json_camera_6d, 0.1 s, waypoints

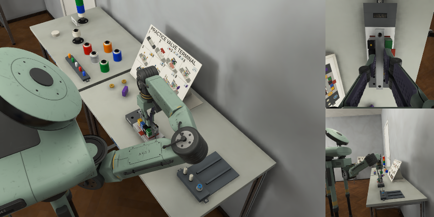R -59 48 1362, -1 70 71, -82 40 -41, 15. Base. Camera 1115, 1 -70 -71
{"arm": {"position": [-0.059, 0.048, 1.362], "rotation": [0.575, 0.587, -0.569, -0.818, 0.405, -0.409], "gripper": 0.015}, "base": [0.000, 0.000, 0.000]}

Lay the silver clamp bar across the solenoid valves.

{"arm": {"position": [-0.059, 0.055, 1.370], "rotation": [0.585, 0.580, -0.566, -0.811, 0.412, -0.416], "gripper": 0.007}, "base": [0.000, 0.000, 0.000]}
